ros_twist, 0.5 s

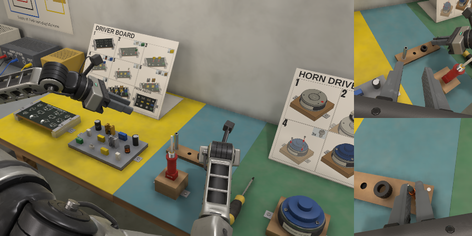R 652 -135 39, 66 34 -67, 46 -89 0, 9. L 506 92 216, 67 -49 -56, -59 -81 0, 29. Base. Camera -53 -470 691, 69 48 -55, 57 -82 1

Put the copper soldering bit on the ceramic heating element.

right_twist: {linear: {x: -0.018, y: 0.008, z: 0.111}, angular: {x: 0.00, y: 0.00, z: 0.03}}
right_gripper: {position: 0.000}
left_twist: {linear: {x: 0.000, y: 0.000, z: 0.000}, angular: {x: 0.00, y: 0.00, z: 0.00}}
left_gripper: {position: 0.029}
cmd_vel: {linear: {x: 0.000, y: 0.000}, angular: {z: 0.000}}
